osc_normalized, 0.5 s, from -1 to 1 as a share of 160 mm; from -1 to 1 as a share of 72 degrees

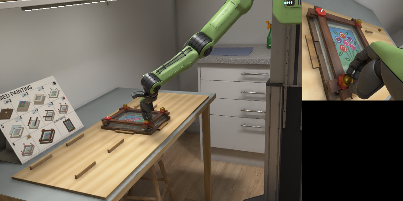R 349 -580 79, -7 6 -100, -73 -68 1, 11, tips 7 36 122, 24 63 125, 6 61 124, -10 41 61. Base. Camera 1692 152 648, -84 -45 -30, -45 89 -7

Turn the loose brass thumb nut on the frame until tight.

[0.011, -0.002, 0.001, 0.031, 0.044, 0.381, 0.31, 0.019, -0.020, 0.006, 0.000, 0.006, 0.006, -0.001, 0.015, 0.006, 0.000, -0.005, 0.012, 0.000, 0.000, 0.000]
